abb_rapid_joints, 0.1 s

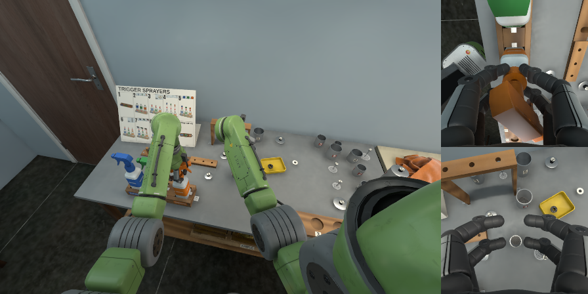R joints 4 -14 81 37 131 91 -77, 620 -326 200, 42 -40 -82, -69 -72 0, 25, tips 18 -21 131, 18 20 131, -18 21 131, -18 -21 131. L joints -26 37 14 59 56 -143 -135, 580 -45 174, 0 1 -100, 80 -60 0, 12, tips 19 13 146, 18 -15 147, -18 -14 145, -18 15 146. Torso joints 781. Base. Head -22 48. Camera 108 -31 827, 62 -25 -74, -37 -93 0
T_ROB_R: MoveAbsJ [3.7,-14.1,80.7,37.1,130.6,91.0,-76.9], vmax, fine, tool0;
T_ROB_R: g_MoveTo 24.8;
T_ROB_R: Set_thumb [18.4,-20.5,130.6];
T_ROB_R: Set_index [18.4,20.3,130.6];
T_ROB_R: Set_middle [-18.4,20.5,130.6];
T_ROB_R: Set_ring [-18.4,-20.7,130.8];
T_ROB_L: MoveAbsJ [-26.0,37.0,13.9,59.4,55.6,-142.7,-135.3], vmax, fine, tool0;
T_ROB_L: g_MoveTo 12.0;
T_ROB_L: Set_thumb [18.8,13.5,146.3];
T_ROB_L: Set_index [18.4,-14.5,146.6];
T_ROB_L: Set_middle [-18.4,-14.3,145.5];
T_ROB_L: Set_ring [-18.4,15.4,146.2];
Set_torso [781.4];
Set_base [0.0,0.0,0.0];
Set_head [-21.9,47.8];

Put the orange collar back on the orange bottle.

T_ROB_R: MoveAbsJ [3.7,-14.0,80.7,37.0,130.6,91.0,-76.9], vmax, fine, tool0;
T_ROB_R: Set_index [18.4,20.4,130.2];
T_ROB_R: Set_middle [-18.4,21.0,130.6];
T_ROB_R: Set_ring [-18.4,-20.5,130.6];
T_ROB_L: MoveAbsJ [-25.8,36.8,14.3,59.1,56.1,-142.6,-133.2], vmax, fine, tool0;
T_ROB_L: g_MoveTo 15.0;
T_ROB_L: Set_thumb [18.8,15.5,146.2];
T_ROB_L: Set_index [18.4,-15.2,146.2];
T_ROB_L: Set_middle [-18.4,-16.3,145.4];
T_ROB_L: Set_ring [-18.4,16.8,146.1];
Set_base [0.1,0.0,0.0];
